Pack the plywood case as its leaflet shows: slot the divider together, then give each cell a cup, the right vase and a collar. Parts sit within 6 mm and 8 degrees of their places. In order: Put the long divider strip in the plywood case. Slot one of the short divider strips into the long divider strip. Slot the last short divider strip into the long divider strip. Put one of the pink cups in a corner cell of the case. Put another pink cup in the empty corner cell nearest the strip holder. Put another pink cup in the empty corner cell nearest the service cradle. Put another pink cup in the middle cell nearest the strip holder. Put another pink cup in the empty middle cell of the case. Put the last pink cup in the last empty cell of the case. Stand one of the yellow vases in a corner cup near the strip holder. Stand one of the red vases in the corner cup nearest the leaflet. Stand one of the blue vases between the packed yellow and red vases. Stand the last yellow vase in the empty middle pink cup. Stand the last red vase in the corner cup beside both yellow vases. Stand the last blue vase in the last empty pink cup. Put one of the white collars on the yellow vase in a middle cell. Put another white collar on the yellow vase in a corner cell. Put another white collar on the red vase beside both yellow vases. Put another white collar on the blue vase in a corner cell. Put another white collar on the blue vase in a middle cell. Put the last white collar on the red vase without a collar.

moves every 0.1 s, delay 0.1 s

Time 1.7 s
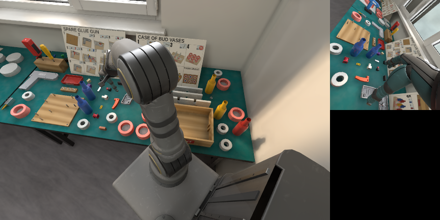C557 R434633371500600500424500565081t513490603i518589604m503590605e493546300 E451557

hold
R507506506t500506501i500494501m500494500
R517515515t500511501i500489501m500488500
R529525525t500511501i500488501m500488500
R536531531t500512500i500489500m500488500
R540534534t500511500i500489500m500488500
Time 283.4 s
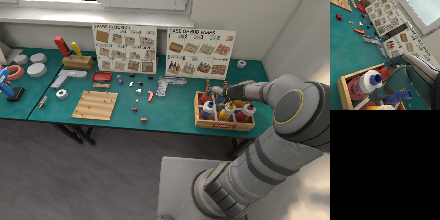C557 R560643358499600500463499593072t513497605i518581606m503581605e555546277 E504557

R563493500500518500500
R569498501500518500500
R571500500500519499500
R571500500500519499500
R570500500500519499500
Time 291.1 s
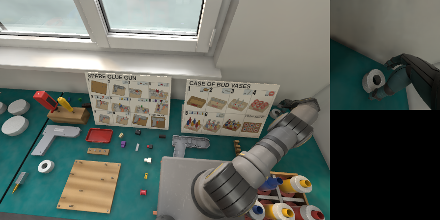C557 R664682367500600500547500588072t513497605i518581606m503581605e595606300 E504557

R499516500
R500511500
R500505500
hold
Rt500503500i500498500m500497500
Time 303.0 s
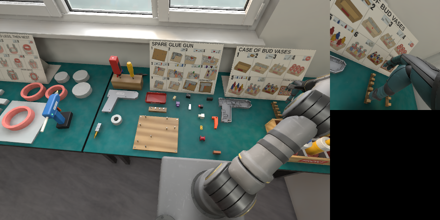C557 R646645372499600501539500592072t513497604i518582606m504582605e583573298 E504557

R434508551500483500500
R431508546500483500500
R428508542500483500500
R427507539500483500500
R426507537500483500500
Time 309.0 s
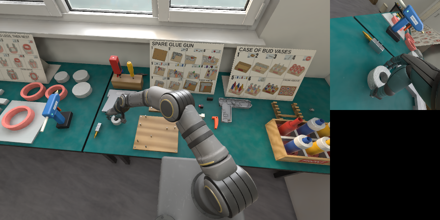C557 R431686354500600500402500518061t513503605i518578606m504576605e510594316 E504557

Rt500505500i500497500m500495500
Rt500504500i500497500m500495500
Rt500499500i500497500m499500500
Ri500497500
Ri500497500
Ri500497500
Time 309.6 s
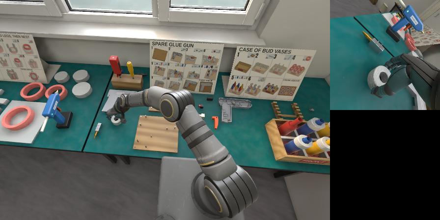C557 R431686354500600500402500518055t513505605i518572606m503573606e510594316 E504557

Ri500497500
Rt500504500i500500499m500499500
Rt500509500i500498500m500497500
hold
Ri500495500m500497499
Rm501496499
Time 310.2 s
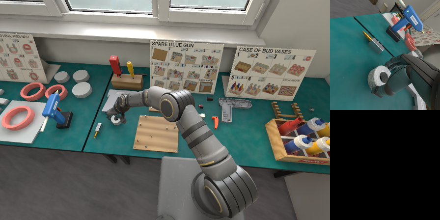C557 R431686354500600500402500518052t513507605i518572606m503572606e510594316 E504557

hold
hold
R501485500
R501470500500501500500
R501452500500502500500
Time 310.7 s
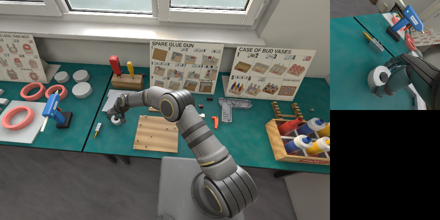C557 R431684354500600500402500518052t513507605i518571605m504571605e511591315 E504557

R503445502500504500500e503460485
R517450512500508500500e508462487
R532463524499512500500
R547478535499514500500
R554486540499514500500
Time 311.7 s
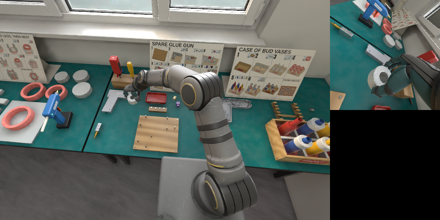C557 R461661377500600500413500548052t513507605i518571605m504571605e528573314 E504557

R563492533500515499500
R565492529500515499500t501507500m499497500
R566492527500515500500
R567492523500515500500
R568492521500515500500
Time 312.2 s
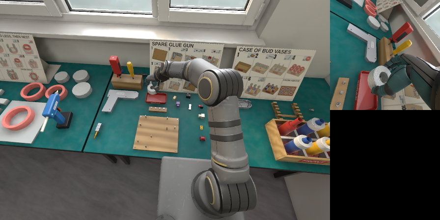C557 R488658391500600500426500567052t513507605i518571605m503571605e538570314 E504557

R568492519500515500500
R569492517500515500500
R569492513500515500500
R570492510500515500500
R570492506500515499500
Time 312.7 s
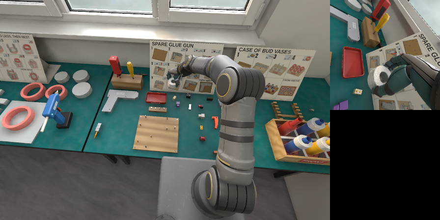C557 R517654398500600500442500582052t514507605i518571605m503571605e549568312 E504557

R571492503500514499500
R571492500500514500500
R571491497500515500500
R571492494500515500500
R570492492500515499500
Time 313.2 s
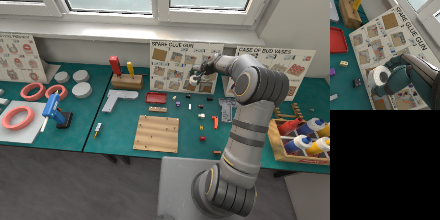C557 R547651399500600500462500592052t514507605i518571605m503571605e558565308 E504557

R570492489500515500500
R569492486500515500500e514495488
R568492482500515500500
R567491479500515500500
R566492476500515500500
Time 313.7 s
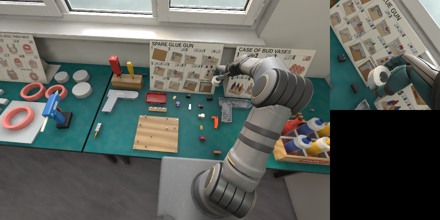C557 R577647394500600500483500599052t514507605i518571605m503571605e565563302 E504557

R565492473500515500500
R564492470500515499500
R562492468499515499500
R561492465499515500500
R560492463500514500500
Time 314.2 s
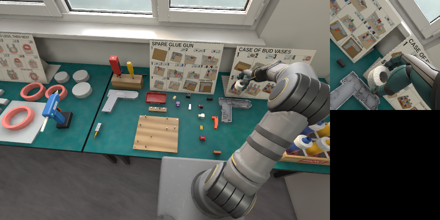C557 R605644382500600500505500600052t514507605i518571605m503571605e571561296 E504557

R558492460500515500500
R556492457500515500500
R553491454500515500500t499507500i499496500m501497500
R551491452500515500500
R549492450499515500500
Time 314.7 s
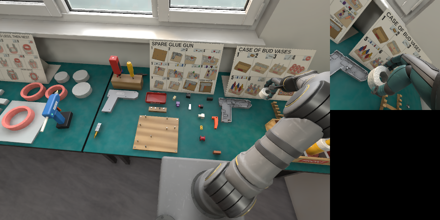C557 R629640364500600500527500596052t513507605i518571605m503571605e576559288 E504557

R547492449499515500500
R547492448500514499500
R545494450500514499500
R538506457500514500500
R528517469500514500500
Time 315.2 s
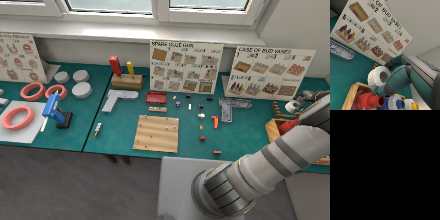C557 R650637343500600500547500588052t513507605i518571605m503571606e579558282 E504557

R516517482
R507510492499505500500
hold
hold
hold
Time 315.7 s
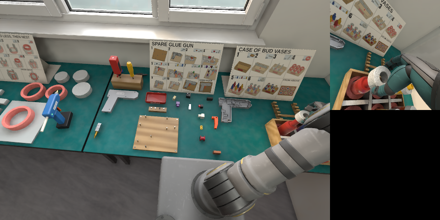C557 R656642336500600500557501582052t513507605i518571605m503571606e581560282 E504557

hold
hold
R499500501
R498500502
hold
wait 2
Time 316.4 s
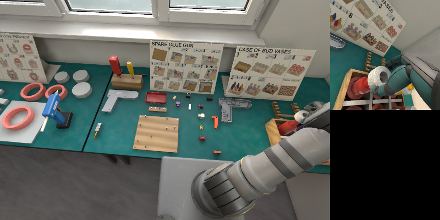C557 R655642337500600499557501582052t513507605i518571605m503571606e581560282 E504557

R500503501
R500507501
R500510500t501507500
R500513500
R501516500
R500519500
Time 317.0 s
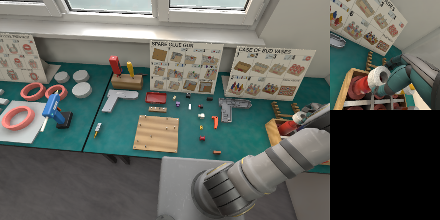C557 R655647337500600499557501582052t513507605i518571605m503571606e583561282 E504557

R500520500
R500520500
R500518500
R500514501
R499509501
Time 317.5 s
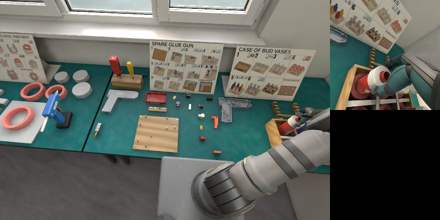C557 R655655337500600499556501583052t513507605i518571605m503571606e586564282 E504557

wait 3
R500500500t500505500i500497500m500498500
Rt500502500i500499500m500499500
Rt500499500i500501500m500501500
Rt500499500i500501500m500501500
Rt500498500i500502500m500502500
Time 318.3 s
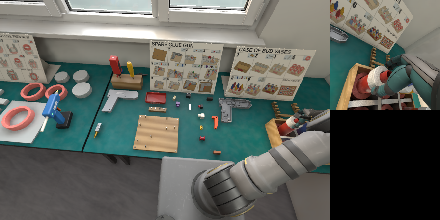C557 R655656337500600499557501582055t513505605i518573605m503572606e587565282 E504557

Rt500497500i500503500m500503500
Rt500494500i500506500m500507500
Ri500506500
hold
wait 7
R500491501
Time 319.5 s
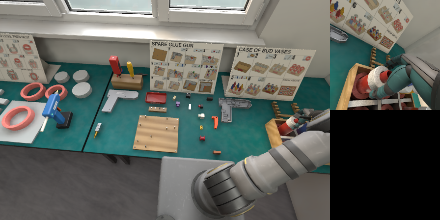C557 R655656337500600499557501582068t513499605i518579605m503579606e587565282 E504557

R499480500t500497500i500504500m500504500
R495467498t500496500
R489457495
R480451490i500501500
R471449486
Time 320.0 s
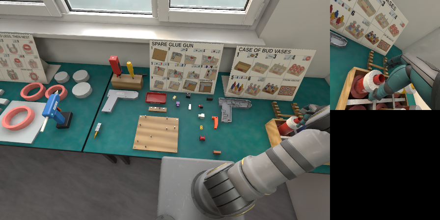C557 R652643335500600500557500582075t513495605i518583605m503583606e579558280 E504557

R464448483
R463449482
R465453483
R470460485
R480474490
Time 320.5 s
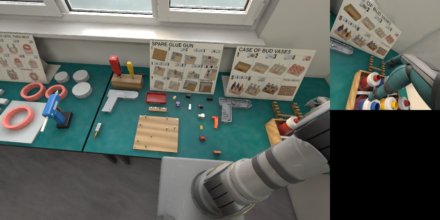C557 R638622328500600500557500582076t513495605i518584605m503583606e560547271 E504557

hold
hold
hold
hold
hold
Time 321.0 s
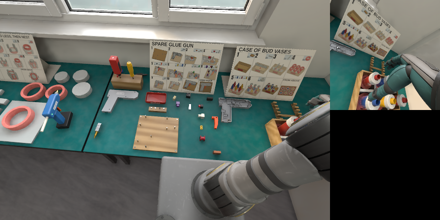C557 R635619326500600499557501582076t513495605i518584605m503583606e557546270 E504557

hold
hold
hold
hold
hold
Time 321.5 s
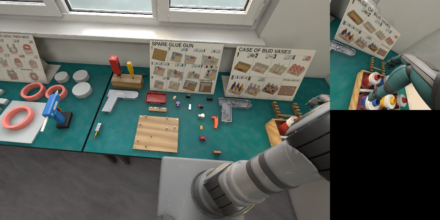C557 R635619326500600499557501582076t513495605i518584605m503583606e558546270 E504557

done
